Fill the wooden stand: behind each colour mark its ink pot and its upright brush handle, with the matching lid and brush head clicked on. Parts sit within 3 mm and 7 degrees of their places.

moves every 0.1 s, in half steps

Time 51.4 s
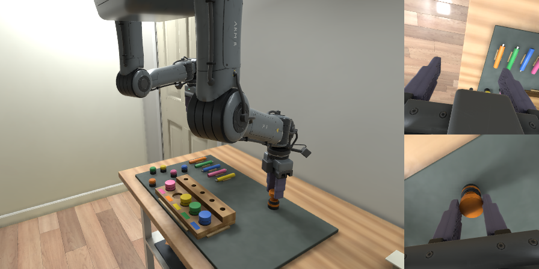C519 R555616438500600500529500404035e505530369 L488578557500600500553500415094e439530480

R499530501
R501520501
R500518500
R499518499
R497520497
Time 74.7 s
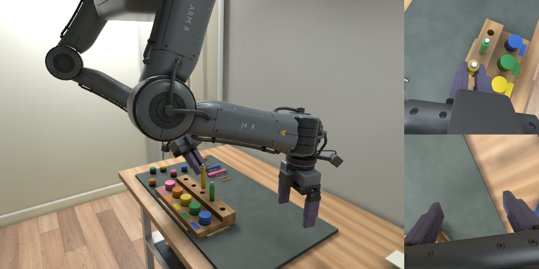C519 R556602394502600501529500404094e481523354 L497599447553574459433508426015e394512457

L498506491484490501500
L499502499494496500500
L500500500
hold
hold
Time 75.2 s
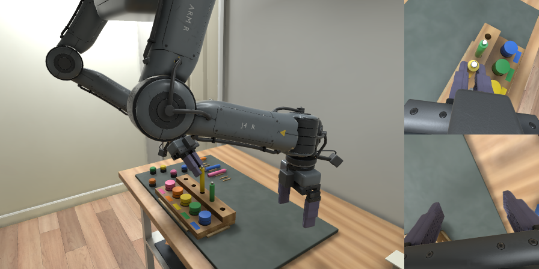C519 R556602394502600501529500404094e481523354 L496600445556570456438500421015e395512457

L500502500
L500504500
L500508500
L500510500
L500512500
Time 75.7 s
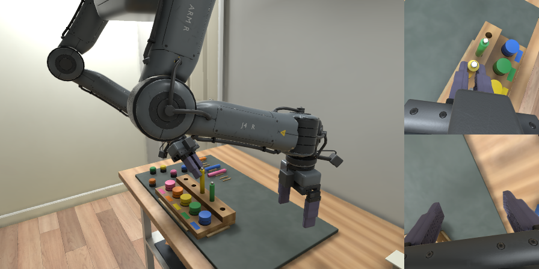C519 R556602394502600501529500404094e481523354 L496601445556571456438500421015e395513457

L500512500
L500510500
L500510500
L500510500
L500512500
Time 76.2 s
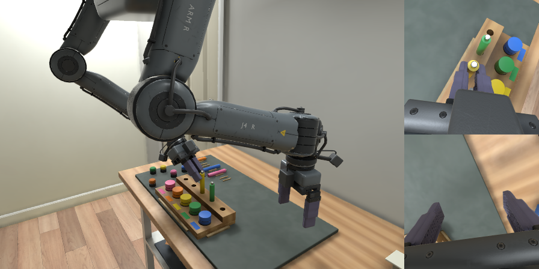C519 R556602394502600501529500404094e481523354 L496605445556570456438500421015e397514458

L500512500
L500510500
L500510500
L500512500
hold
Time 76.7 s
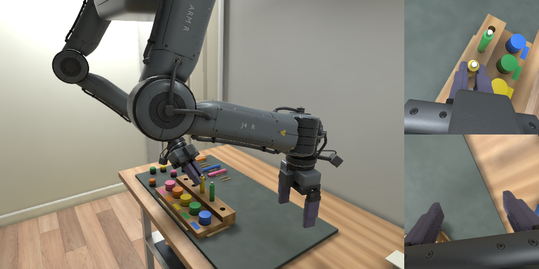C519 R556602394502600501529500404094e481523354 L496608445556571456438500421015e398515458

hold
hold
L500500500500500500515
hold
hold
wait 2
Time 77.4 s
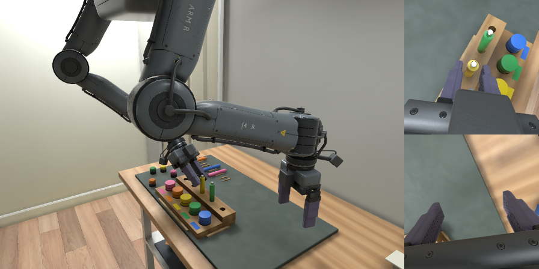C519 R556602394502600501529500404094e481523354 L496608445556571456438500421030e398515458

hold
L500488500
L500458500e485484486
L501430507500498503500e476476479
L506416519501490513500
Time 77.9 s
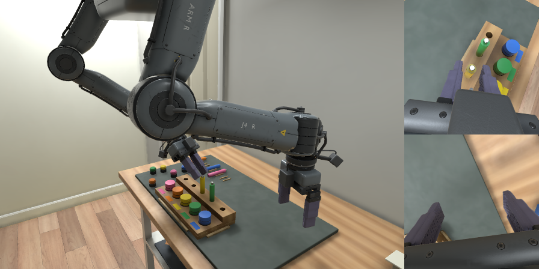C519 R556602394502600501529500404094e481523354 L496602445556571456439500421030e395512456

L510426526501486516500e481484490
L508460515500492508500e478498536
L503490503500498503500e476508575
Le478508589
Le485506591
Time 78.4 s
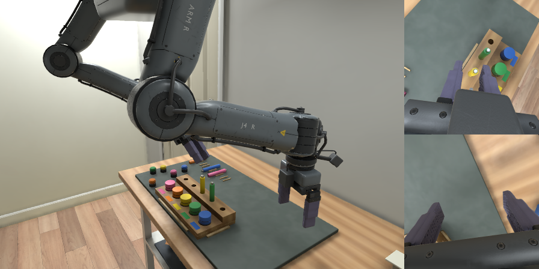C519 R556602394502600501529500404094e481523354 L498589449552576461444495417030e389511468

Le492506590
Le498504588
Le505502587
L500500500e511500584
Le517500582
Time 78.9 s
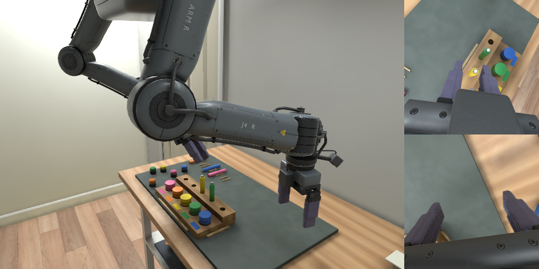C519 R556602394502600501529500404094e481523354 L498589449552575460444495417030e390512492

Le521498578
Le526498574
Le529496571
Le533496567
Le535494563
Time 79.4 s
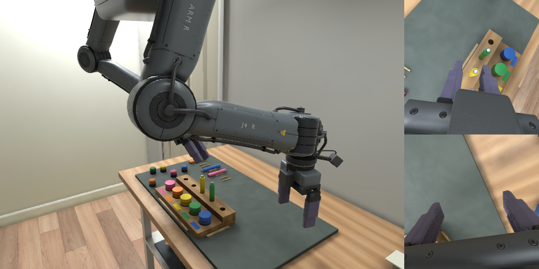C519 R556602394502600501529500404094e481523354 L498589449553575461444495417030e397511512

Le538494557
Le538494552
Le540494550
Le541492546
Le543492542
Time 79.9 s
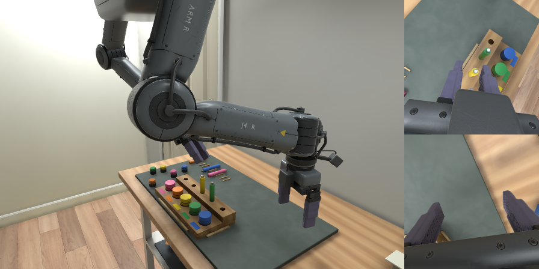C519 R556602394502600501529500404094e481523354 L498589449552575461444495417030e408509526

Le545492541
Le546492536
Le546490534
Le549490531
Le551490530
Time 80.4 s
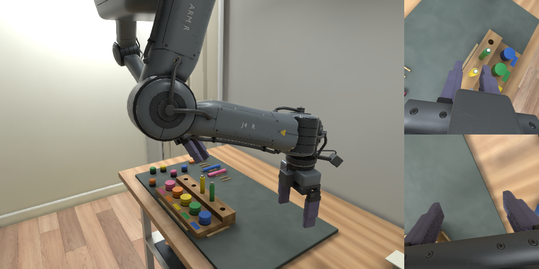C519 R556602394502600501529500404094e481523354 L498589449553575461444495417030e421507536

Le551490527
Le554490524
L501500504500498503503e553488523
L510500529499484520500e540482523
L521502554501470537500e531478523
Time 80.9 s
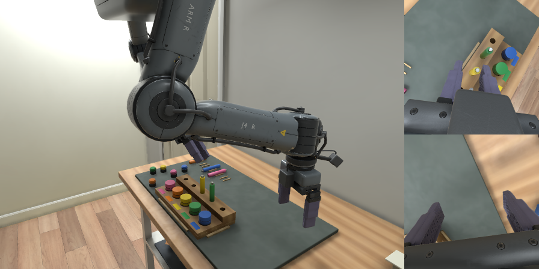C519 R556602394502600501529500404094e481523354 L499589452550578463449492414030e435503543

L526502565502464544500
L525504566500464545500
L525504566502464547500
L525504566503464545500
L525502566503464545500
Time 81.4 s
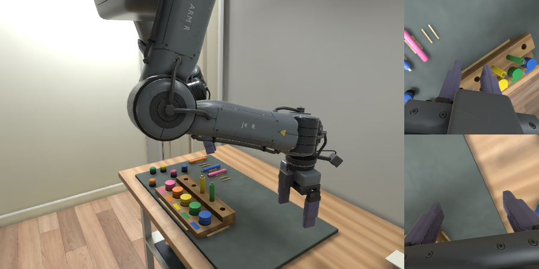C519 R556602394502600501529500404094e481523354 L506590470523595477488480403033e446500545

L521502568502464547500e574500490
L521500565502464547500e580494490
L522500563502462547500e581488489
L521500562502462547500e587478489
L519502560502464547500e593466489
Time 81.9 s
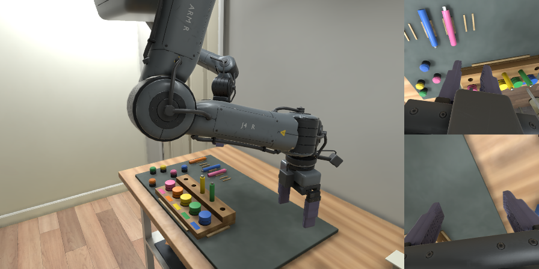C519 R556602394502600501529500404094e481523354 L511591486492598482526484405033e467497543

L520522555502466544500e590470478
L519548548501470537500e584486459
L511578530500480524500e565512444
L508596517501490513500
L501592507
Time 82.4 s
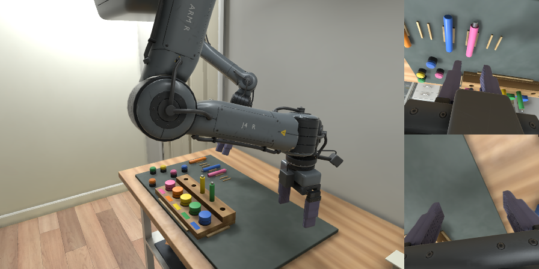C519 R556602394502600501529500404094e481523354 L516607498465591477554499416033e487497530

L498572504
L500540506503500500500
hold
hold
hold
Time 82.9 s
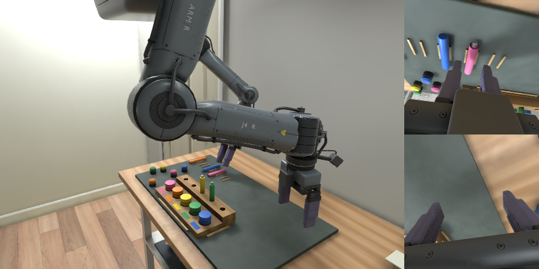C519 R556602394502600501529500404094e481523354 L516616499464591477554500416033e490501521

L499520501
L500538500
L500542497
L500534500500500500467
L501518501
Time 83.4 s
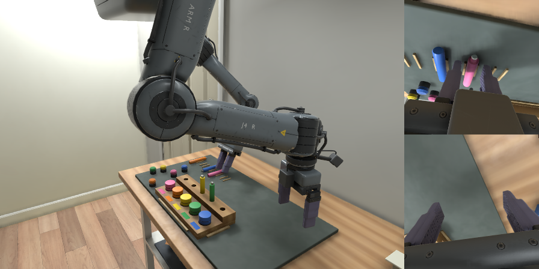C519 R556602394502600501529500404094e481523354 L516624499464591477554500416033e494505509

L501506501
hold
hold
hold
hold
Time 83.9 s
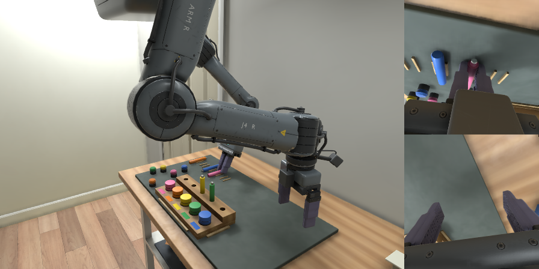C519 R556602394502600501529500404094e481523354 L516625499464591477554500416015e495506506

hold
L499496499
L497476497
L497454500500500497500
L499442501502500493500
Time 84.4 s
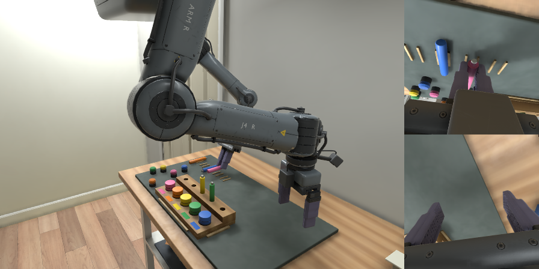C519 R556602394502600501529500404094e481523354 L516620499465591478554500416015e490503518

L492438494505502490500
L489436488505502488500
L482442484507504481500
L476450476511508471500e415496558
L469458469513508464500e405502547
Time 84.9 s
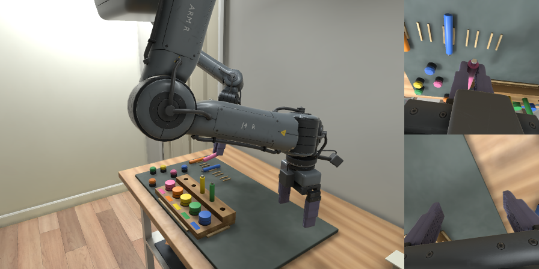C519 R556602394502600501529500404094e481523354 L512604496481597486550498414015e472499539

L468472467516508458500
L468484467516510456500
L468492467515508460500
L470496470515508463500
L476498473513508467500
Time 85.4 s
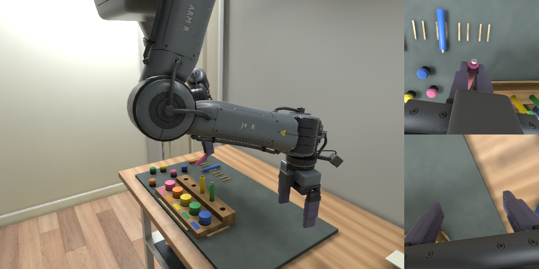C519 R556602394502600501529500404094e481523354 L503599487522598502541493409015e450498547

L478500479510506472500
L482500484510504475500
L484498482510504475500
L483498481510506475500e529512487
L482498484511506477500e531524475
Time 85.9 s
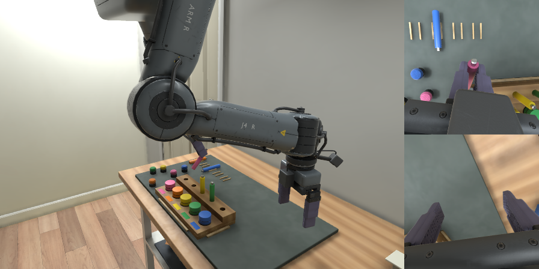C519 R556602394502600501529500404094e481523354 L497599482544590509535493407015e449498547

L484498485511506477500e526538463
L484498482510506475500e517548453
L481498482510504472500e497556443
L480496478513506467500e470564430
L476496470516506464500e425564425
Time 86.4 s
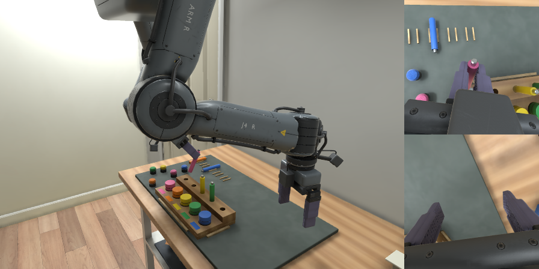C519 R556602394502600501529500404094e481523354 L492598478563577514529494405015e449511534

L472494469516506461500e378554424
L468496470518506457500e361538421
L466500474518508460500e381526416
L472508474515508465500e416516422
L480512481510506475500e450512435
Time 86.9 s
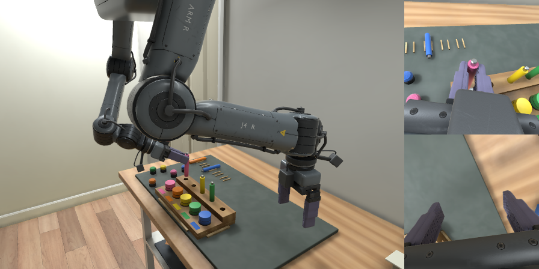C519 R556602394502600501529500404094e481523354 L483598469587545519521500402015e419521513

L491508490e478506466
L497502497
L501500501500500500500
hold
L501502499
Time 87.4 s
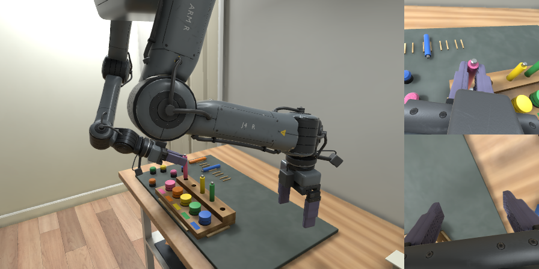C519 R556602394502600501529500404094e481523354 L482599469589543519521500402015e416521509

L503504500
L501508501e492500494
L501510501e489500491
L499510501e493502493
L500510500e498502491
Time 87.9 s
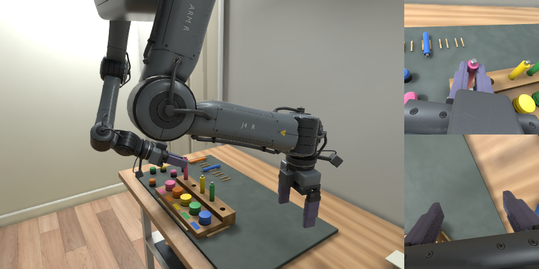C519 R556602394502600501529500404094e481523354 L482601469589542519521500402015e415522507

L500512500e498502491
L500512500e496502490
L500510500e496502490
L500510500501500501500e498502491
L500512500e498502491
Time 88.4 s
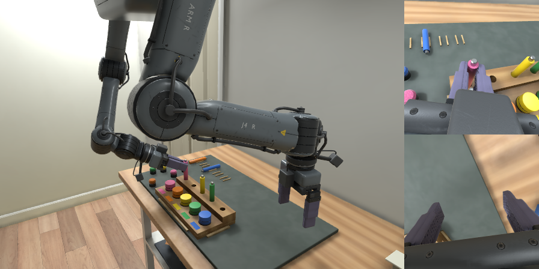C519 R556602394502600501529500404094e481523354 L482604469588543519521501402015e414522505

L500512500e496502490
L500510500e496502490
L500510500
L500510500
L500506500
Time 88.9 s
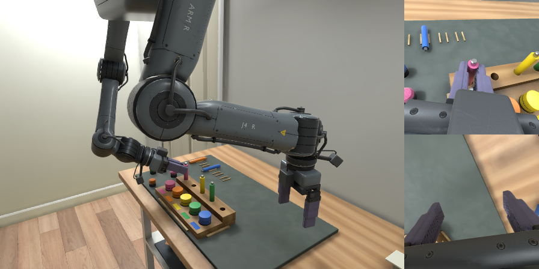C519 R556602394502600501529500404094e481523354 L482607469588543519521501402015e414523502

hold
hold
L500500500500500500515
hold
hold
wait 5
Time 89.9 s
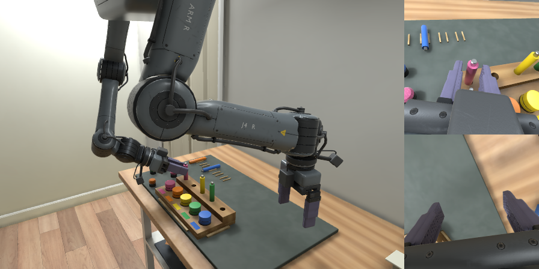C519 R556602394502600501529500404094e481523354 L482607469588543519521501402030e414523502

L500494500
L499466499e474486518
L499436501499500501500e453472534
L501416513497498506500e442456549
L508416527494496514503e451450563
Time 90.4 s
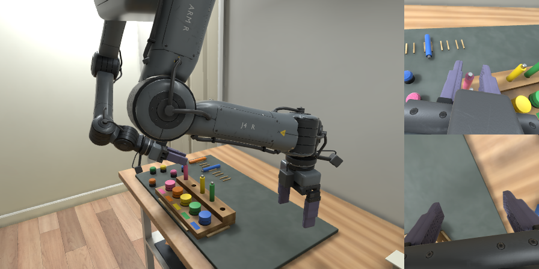C519 R556602394502600501529500404094e481523354 L482595470587545519521500402030e405517509

L516448553489494529500
L520482573481492541500
L523500579478490547500
L519508575479490548500
L515508565482492540500
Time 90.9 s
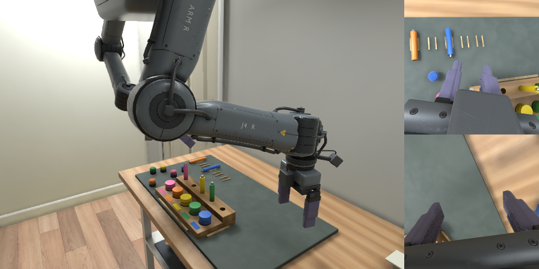C519 R556602394502600501529500404094e481523354 L487589488562577515530494405033e404502532

L511504554485494535500e529450568
L510504547486494532500
L510504544487494530500
L506506540487494528500
L505504539489494526500e533482527
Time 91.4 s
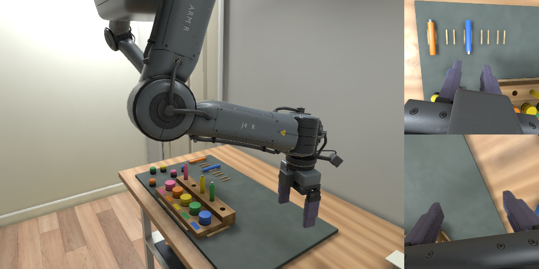C519 R556602394502600501529500404094e481523354 L490590501536593508538493408033e411491546

L506504540489496526500e547492525
L510504544486494529500e562498525
L507506547484492533500e577502522
L510504553484492536500e581504516
L511504560482492543500e589512509
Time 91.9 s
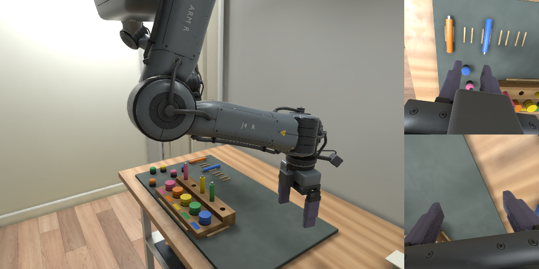C519 R556602394502600501529500404094e481523354 L493591515509600498546494411033e428490552

L512506567479490548500e603516501
L514526560479490546500e614512495
L512552549482492540500e617508486
L508580530489496526500e599520473
L506594516495498512500
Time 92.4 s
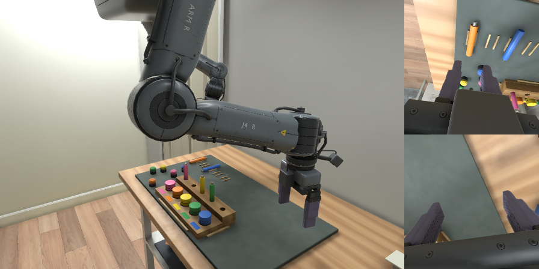C519 R556602394502600501529500404094e481523354 L496601530473595482553499415033e456494549

L500590506
L499572501
L499540501
hold
hold
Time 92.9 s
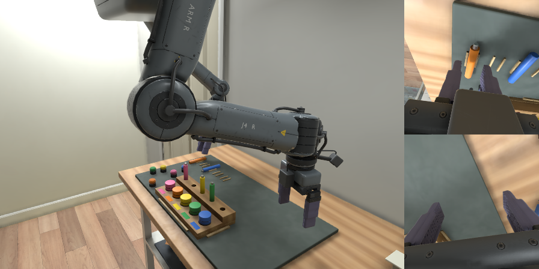C519 R556602394502600501529500404094e481523354 L496617531471594482554500416033e463501541

hold
L501520499
L500538500
L500538497
L500532500500500500467
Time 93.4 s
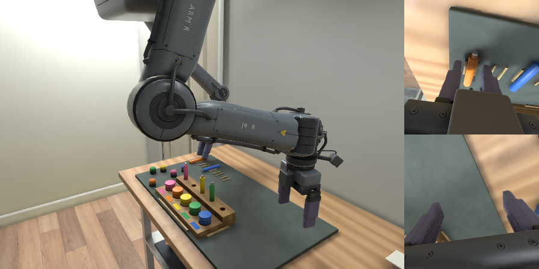C519 R556602394502600501529500404094e481523354 L496623531471594482554500416033e467504537

L500518500
hold
hold
hold
L500500500
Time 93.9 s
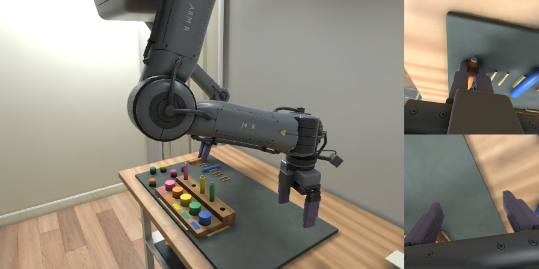C519 R556602394502600501529500404094e481523354 L496625531471594482554500416015e468505535

L500496500
L500470500
L500442500
L500416500500500497500
L500402492500500494500e446452557
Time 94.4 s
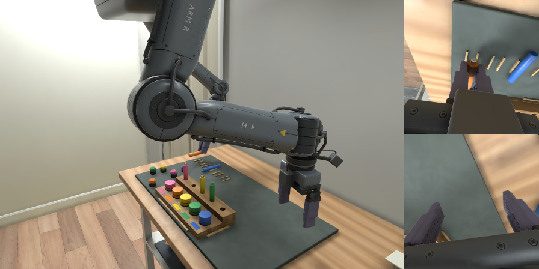C519 R556602394502600501529500404094e481523354 L496613530473594482554500416015e460499543

L498400483503502492500e445450552
L497402476504504486500
L495410461505506479500
L496422447510510469500
L495450429512512460500
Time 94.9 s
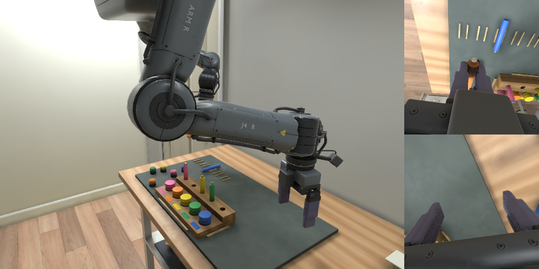C519 R556602394502600501529500404094e481523354 L495588522490599490549496413015e442487555

L496474420512514454500
L496490423512512457500
L498496432512510460500
L499500439509510462500e425506479
L497500446509508468500e429514472
